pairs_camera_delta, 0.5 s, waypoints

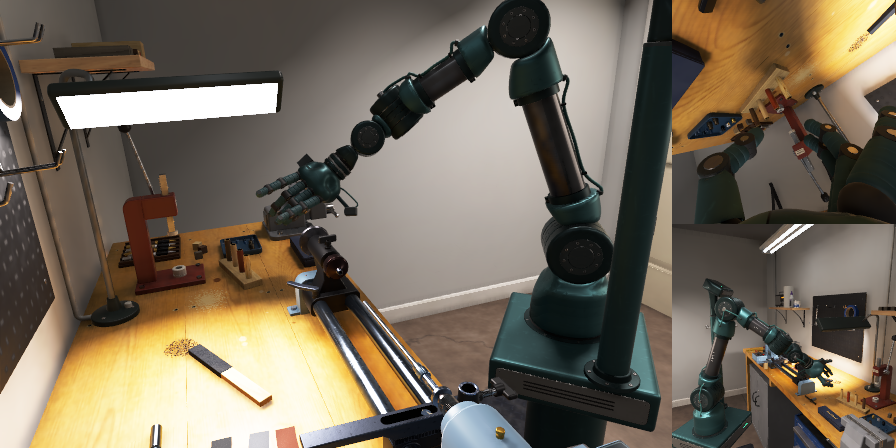R -115 -17 1017, -74 67 7, -21 -13 -97, 49, tips 0 -35 144, 35 102 129, 12 32 147, -12 33 147, -35 103 129. Camera 447, -5 -95 -32

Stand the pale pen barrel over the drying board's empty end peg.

done
